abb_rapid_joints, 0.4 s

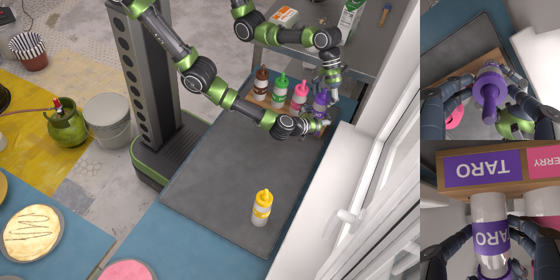R joints -12 34 41 85 -39 161, 685 107 100, -7 94 -34, -100 -7 0, 47, tips 0 -32 145, 12 33 146, -12 33 146. L joints -8 30 85 14 -77 159, 684 114 171, -1 0 -100, 87 -50 -1, 53, tips 0 36 145, 12 -35 146, -12 -34 147. Torso joints 634. Base. Camera 892 -894 1137, -36 49 -79, 81 59 -1
T_ROB_R: MoveAbsJ [-11.7,33.6,41.1,85.1,-39.3,160.7], vmax, fine, tool0;
T_ROB_R: g_MoveTo 47.3;
T_ROB_R: Set_thumb [0.0,-31.7,144.6];
T_ROB_R: Set_index [11.5,32.7,146.5];
T_ROB_R: Set_middle [-11.5,32.7,146.3];
T_ROB_L: MoveAbsJ [-7.7,29.6,85.0,14.3,-77.3,159.2], vmax, fine, tool0;
T_ROB_L: g_MoveTo 52.9;
T_ROB_L: Set_thumb [0.0,35.5,145.0];
T_ROB_L: Set_index [11.5,-34.5,146.5];
T_ROB_L: Set_middle [-11.5,-34.5,146.6];
Set_torso [633.7];
Set_base [0.0,0.0,0.0];

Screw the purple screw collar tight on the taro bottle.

T_ROB_R: MoveAbsJ [-11.7,33.6,40.9,85.2,-39.3,160.6], vmax, fine, tool0;
T_ROB_R: g_MoveTo 32.4;
T_ROB_R: Set_thumb [0.0,-10.1,138.2];
T_ROB_R: Set_index [11.5,13.7,141.7];
T_ROB_R: Set_middle [-11.5,13.0,141.4];
T_ROB_L: MoveAbsJ [-5.9,31.0,82.5,24.9,-81.5,142.8], vmax, fine, tool0;
T_ROB_L: g_MoveTo 39.7;
T_ROB_L: Set_thumb [0.0,25.1,144.0];
T_ROB_L: Set_index [11.5,-25.4,145.6];
T_ROB_L: Set_middle [-11.5,-24.9,145.8];
Set_base [0.0,0.2,0.0];
